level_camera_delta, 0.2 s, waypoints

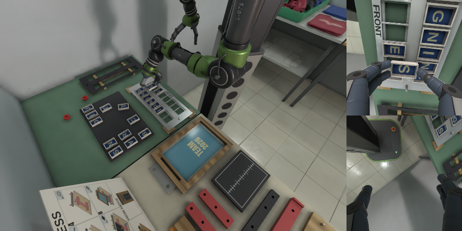R 83 497 902, -21 98 -4, -96 -22 -19, 126, tips 0 -75 146, 12 74 147, -12 74 147. L -102 629 663, -4 99 11, -76 4 -65, 49, tips 0 33 145, 12 -33 146, -12 -33 146. Base. Camera 1534, 3 81 59, 100 -4 0

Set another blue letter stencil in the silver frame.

R500500500t500500500i500500500m500500500 L516513525502500499485t500488497i500511498m500511498 B500500500
